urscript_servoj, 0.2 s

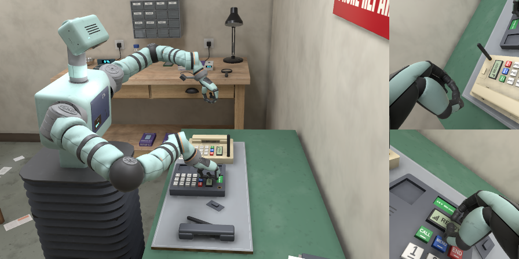R joints 69 52 -74 112 59 -79 117, 510 -94 49, 2 22 -98, 100 -8 0, 2, tips 15 27 91, 16 46 92, 6 37 62. L joints 75 86 -59 117 101 -67 47, 496 253 214, 0 0 -100, -91 42 0, 0, tips 15 -34 90, 16 -43 91, 6 -37 57. Torso joints 259. Base. Camera 578 -1141 756, -10 90 -43, 99 10 -3
servoj([1.2051, 0.8995, -1.2871, 1.9592, 1.0252, -1.3835, 2.0387]) # right
rq_move(250) # right
set_thumb([0.015, 0.027, 0.091]) # right
set_index([0.016, 0.046, 0.092]) # right
set_middle([0.006, 0.037, 0.062]) # right
servoj([1.3059, 1.5010, -1.0253, 2.0345, 1.7688, -1.1706, 0.8195]) # left
rq_move(255) # left
set_thumb([0.015, -0.034, 0.090]) # left
set_index([0.016, -0.043, 0.091]) # left
set_middle([0.006, -0.037, 0.057]) # left
set_torso([0.259])
set_base([0.000, 0.000, 0.0000])

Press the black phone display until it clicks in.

servoj([1.1949, 0.8967, -1.2900, 1.9575, 1.0104, -1.3788, 2.0401]) # right
rq_move(255) # right
set_thumb([0.015, 0.031, 0.090]) # right
set_index([0.016, 0.043, 0.091]) # right
set_thumb([0.014, -0.035, 0.089]) # left
set_index([0.017, -0.041, 0.090]) # left
set_base([0.000, 0.000, 0.0001])
